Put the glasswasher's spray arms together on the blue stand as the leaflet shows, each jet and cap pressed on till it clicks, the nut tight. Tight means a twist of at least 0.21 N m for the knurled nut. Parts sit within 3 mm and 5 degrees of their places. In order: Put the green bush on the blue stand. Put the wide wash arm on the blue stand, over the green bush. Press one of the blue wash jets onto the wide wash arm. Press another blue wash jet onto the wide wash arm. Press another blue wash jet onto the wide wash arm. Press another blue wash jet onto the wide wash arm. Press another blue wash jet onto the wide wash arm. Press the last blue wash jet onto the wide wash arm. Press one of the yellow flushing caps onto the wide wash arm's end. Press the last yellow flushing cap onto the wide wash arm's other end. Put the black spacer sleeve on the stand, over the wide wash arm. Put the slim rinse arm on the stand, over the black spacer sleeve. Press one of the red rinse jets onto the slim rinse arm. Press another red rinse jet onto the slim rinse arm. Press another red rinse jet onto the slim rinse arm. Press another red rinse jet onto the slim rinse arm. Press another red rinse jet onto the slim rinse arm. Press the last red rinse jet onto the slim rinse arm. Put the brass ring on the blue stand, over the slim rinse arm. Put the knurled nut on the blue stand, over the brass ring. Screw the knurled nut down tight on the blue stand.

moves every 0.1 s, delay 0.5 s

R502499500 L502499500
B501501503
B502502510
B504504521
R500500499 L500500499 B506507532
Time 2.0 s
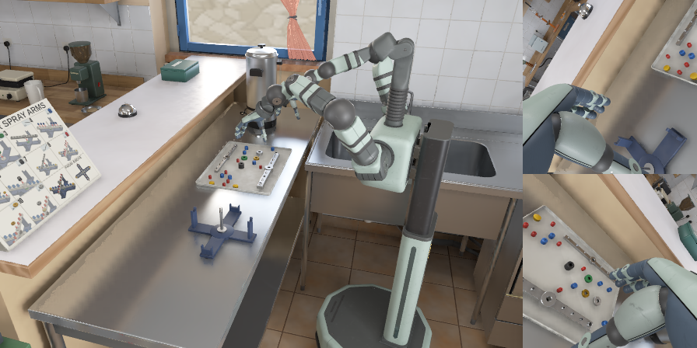C529 R535677698500600500411499546081t513490603i518589604m503589605r489590602e624608696 L498662610499600500589501455080t513510603i518411604m503411605r489410602e562616545

B508510542
B509512551
B511513559
B512514566
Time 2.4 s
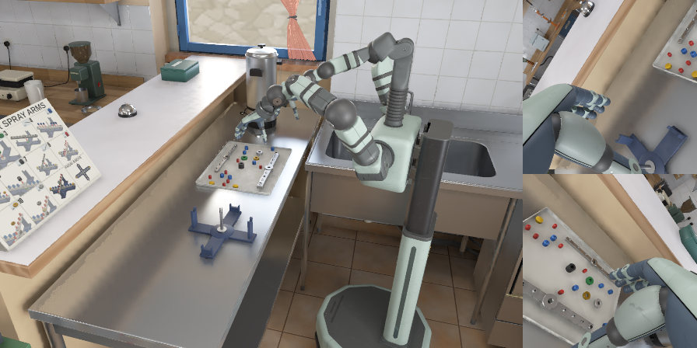C529 R532677694499600500410500543081t513490603i518589604m503589605r489590602e621608695 L498662606499600500590501457080t513510603i518411604m503411605r489410602e563616543

B513516572
B514518578
B514518581
B514519583
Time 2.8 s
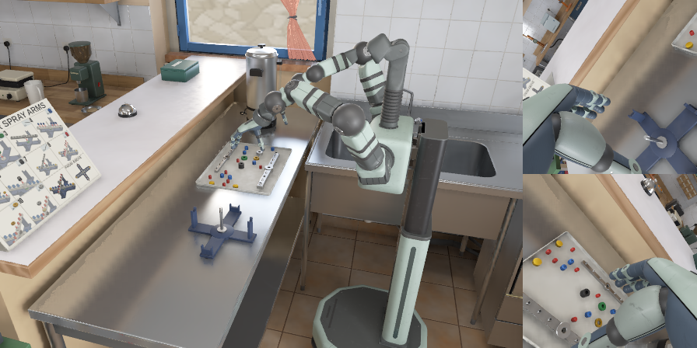C529 R518677679500600500405500532081t513490603i518589604m503589605r489590602e609608691 L494663587500600500595501469080t513510603i518411604m503411605r489410602e567616534

B515519582
B515518581
B514518579
B513517574
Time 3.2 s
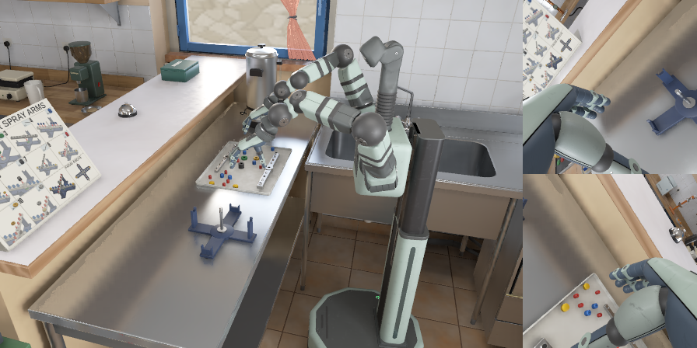C529 R499677648500600500401500511081t513490603i518589604m503589605r489590602e586608680 L496662553499600500599501490080t513510603i518411604m503411605r489410602e577616517

B512515569
B511513562
B510512555
B509510545
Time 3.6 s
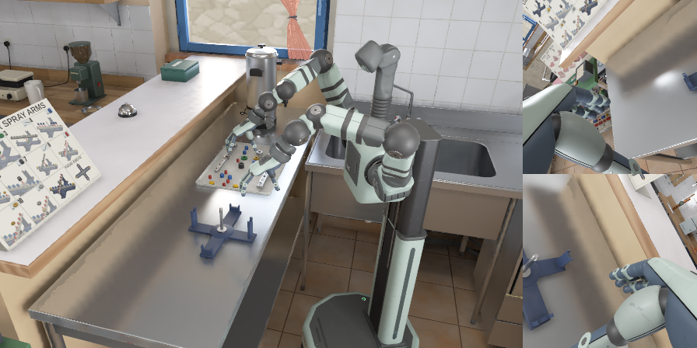C529 R485677604500600500401500484081t513490603i518589604m503589605r489590602e558608655 L507663512499600500599501517080t513510603i518411604m503411605r489410602e598616497

B507508536
B505506526
B503503515
hold
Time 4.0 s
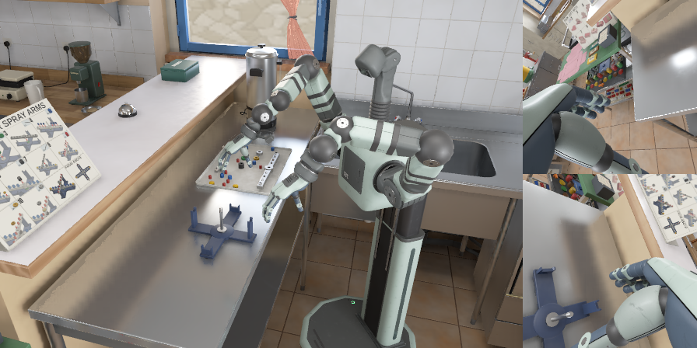C529 R483677575500600500405500467081t513490603i518589604m503589605r489590602e548608641 L521662488499600500594501533080t513510603i518411604m503411605r489410602e610616490

hold
hold
hold
hold
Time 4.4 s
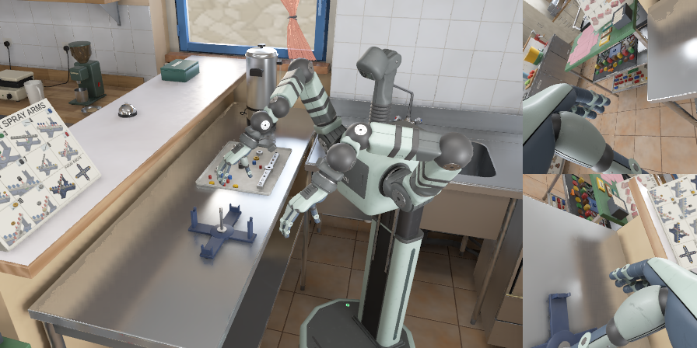C529 R484677558500600500409500458081t513490603i518589604m503589605r489590602e540608628 L530663475499600500591501542080t513510603i518411604m503411605r489410602e621616486

hold
hold
Ri501500500r500487501
Ri502500500m501500500r500463494
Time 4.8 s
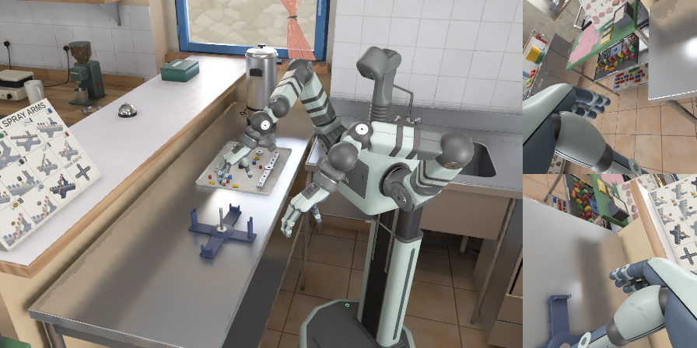C529 R484677559500600500409500458081t513490603i518589604m503589605r489590602e540608628 L530662476499600500591501542080t513510603i518411604m503411605r489410602e620616486

Rm502500500r502447471
Rr502457456
Rr502481462
Rr501496481
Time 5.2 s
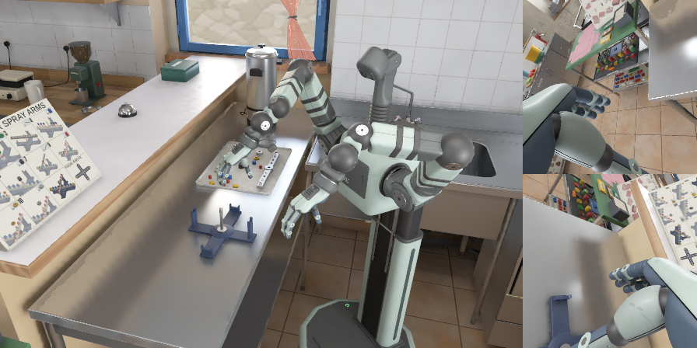C529 R484677558500600500409500458081t513490603i518589604m503589605r489590602e540608628 L530663475499600500591501542080t513510603i518411604m503411605r489410602e620616486

Rr500499494
R501500502r500499496
R500504508
R500509516t500501500i500496501m500499500
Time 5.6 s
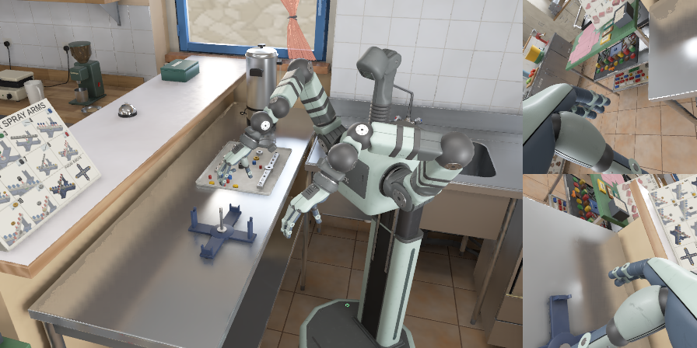C529 R484677558500600500409500458081t513490603i520589604m505589605r491534564e540608628 L530662475499600500591501542080t513510603i518411604m503411605r489410602e620616486

R499515526499501500500t500504501i500493501m500496500
R497519534499503500500t500507501i500490501m500492500
R494521542499504499500t500510501i500490500m500490500
R492521547498505499500t500511501i500489500m500489500
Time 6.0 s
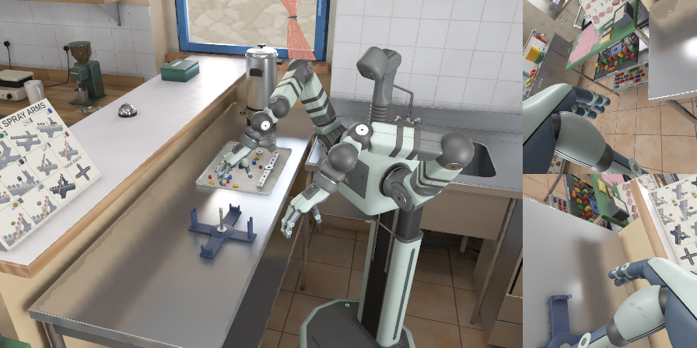C529 R484677559500600500409500458081t513489603i520589604m505589605r491533556e540608628 L530662475499600500591501542080t513510603i518411604m503411605r489410602e620616486

R491520549498506500500t500511500i500489500m500489500
R490519550498506500500t500511500i500490500m500488500
R489517550498506499500t500510500i500496500m500490500
R489516551498506499500t500504500i500497500m500495500
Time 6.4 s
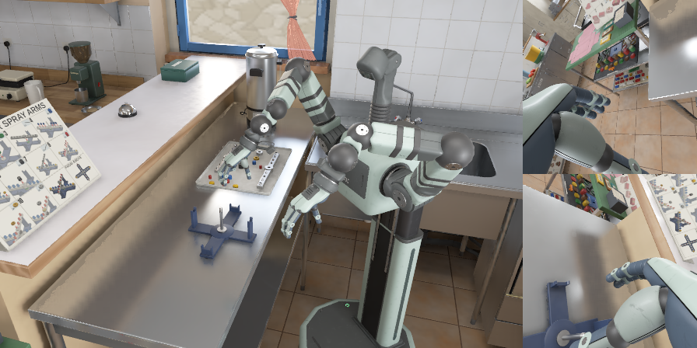C529 R483685572500600499408500461072t513496604i520579606m505582605r491533556e538610639 L530662475499600500591501542080t513510603i518411604m503411605r489410602e620616486

R488514552498506500500t500504500m500497500e501523542
R488513552498506500500t500504500i500496500m500497500e500533547
R489512552498506500500t500499500i500499500m500499500e494555555
R490511551498506500500t500501500e491574555
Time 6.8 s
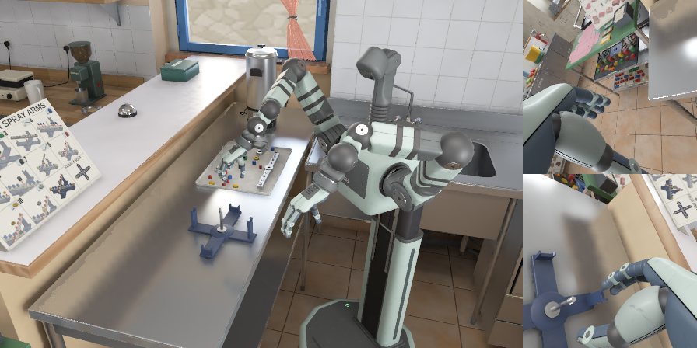C529 R478693593501600495405499469046t513509605i520567605m505569605r491533556e537616655 L530662476499600500591501542080t513510603i518411604m503411605r489410602e620616486

R490511552498506500500e495581546
R491511554499506500500e501579534
R494508543499505500500e503559519
R498504529e502537508
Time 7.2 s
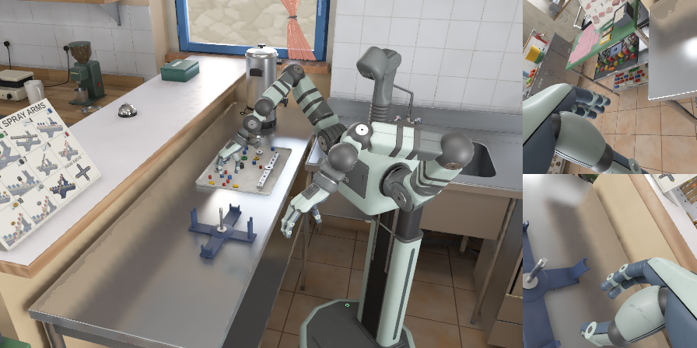C529 R474699612501600492403499477040t513513605i520565606m505565605r491533556e538624670 L530662476499600500591501542080t513510603i518411604m503411605r489410602e620616486

R499501519500503500500
R499502516
R499502516500502500500
R499502517500502500500
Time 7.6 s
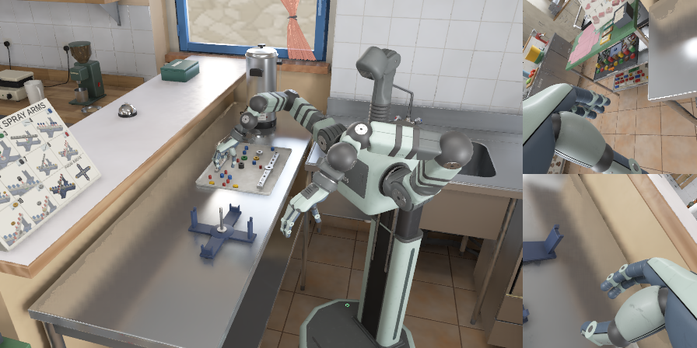C529 R470704633501599489401499485040t513513605i520565605m505566605r491533556e537657690 L529662476499600500591501542080t513510603i518411604m503411605r489410602e620616486

R499503522500503500500e506514504
R499505532499504500500e512513507
R499507541499505500500e519512510
R499507548498505500500e520512509
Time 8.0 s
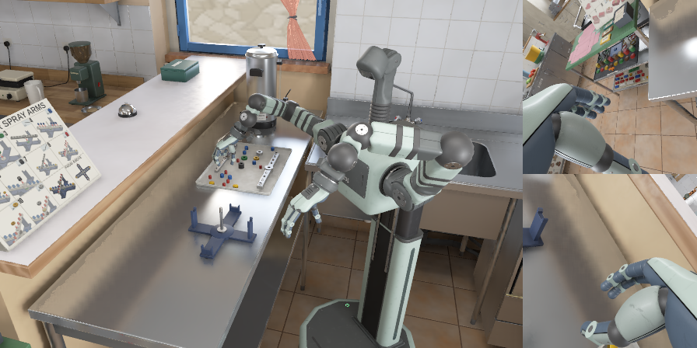C529 R469706641500599488401499488040t513513605i520565605m505566605r491533556e538670693 L530662476499600500591501542080t513510603i518411604m503411605r489410602e620616486

R500508551498505500500e521513508
R501509553498506500500e520510507
R503509553498506500500e521505507
R505509553498506500500e521499507
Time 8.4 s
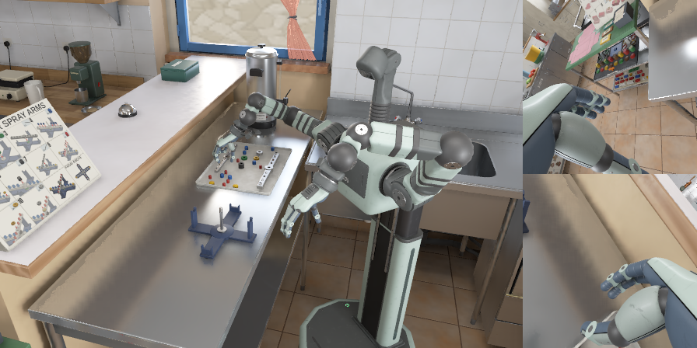C529 R468708653500599487400499493040t513513605i520565605m505566605r491533556e541677695 L529662476499600500591501542080t513510603i518411604m503411605r489410602e620616486

R507508552498506501500e521495507
R509509553499507501500e522493506
R511509553499507501500e518493505
R512510551498506500500e514492503
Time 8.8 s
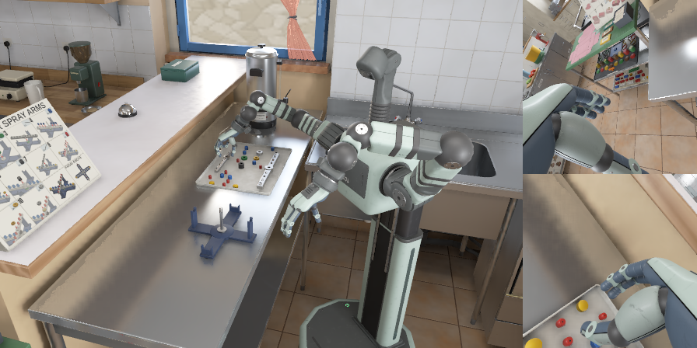C529 R468712674499599483400499501040t513513605i520565605m505566605r491533556e550682698 L529662476499600500591501542080t513510603i518411604m503411605r489410602e620616486

R514511551498506500500e509493503
R515512550498506501500e508496501
R517513550498506501500e504497500
R519516547498506501500e501498501
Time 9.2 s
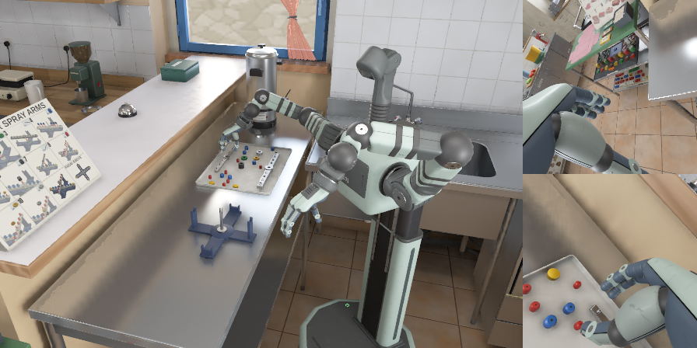C529 R472716699497598480401499511040t513513605i520565605m505566605r491533556e561680701 L530662476499600500591501542080t513510603i518411604m503411605r489410602e620616486

R519518544498506501500
R518520537499505500500
R514520528499504500500
R510520518499503500500
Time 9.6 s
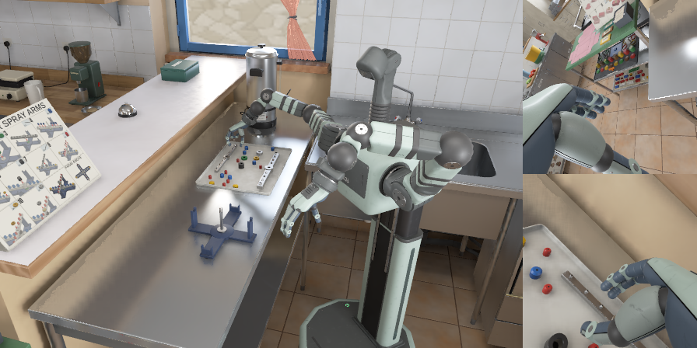C529 R477721719495597478402499518040t513513605i520565605m505566605r491533556e564678702 L529662476499600500591501542080t513510603i518411604m503411605r489410602e620616486

R506518510500503501500
R504511504
hold
R501499499500500500500
